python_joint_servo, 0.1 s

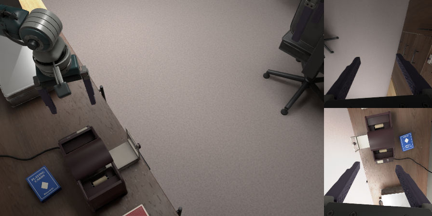R joints 9 62 -39 121 51 -81 -118, 230 -261 1169, 2 1 -100, -29 -96 -2, 80. L joints 58 50 -58 79 69 -90 -145, 393 298 1256, 3 -2 -100, 21 -98 3, 80. Torso joints 944. Camera 692 -319 1797, -45 30 -84, 55 84 1
right.servo_j([0.152, 1.088, -0.680, 2.110, 0.893, -1.414, -2.059])
right.gripper.move(0.080)
left.servo_j([1.009, 0.868, -1.011, 1.381, 1.211, -1.570, -2.524])
left.gripper.move(0.080)
torso.move(0.944)

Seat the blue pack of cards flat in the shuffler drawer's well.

pass
